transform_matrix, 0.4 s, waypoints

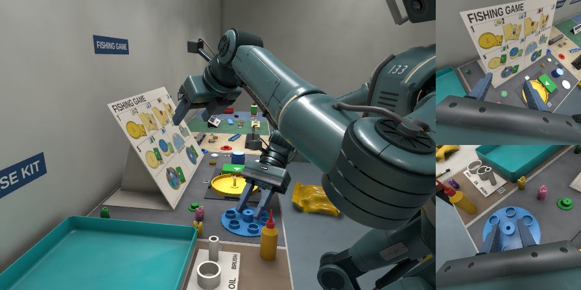R 396 205 26, 22 72 -66, 96 -29 0, 38. L 531 224 243, 63 -38 -67, -52 -85 -1, 66. Base. Camera 253 786 374, 34 -89 -30, -93 -36 1
right matrix: 0.192 0.957 0.218 0.396 0.633 -0.291 0.717 0.205 0.750 0.001 -0.662 0.026; gripper: 0.038
left matrix: 0.571 -0.524 0.632 0.531 -0.359 -0.851 -0.382 0.224 0.738 -0.009 -0.674 0.243; gripper: 0.066
base: 0.000 0.000 0.000

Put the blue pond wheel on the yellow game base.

right matrix: 0.198 0.956 0.218 0.396 0.638 -0.295 0.711 0.205 0.744 -0.002 -0.668 0.026; gripper: 0.015
left matrix: 0.571 -0.524 0.631 0.531 -0.359 -0.851 -0.382 0.225 0.738 -0.008 -0.675 0.243
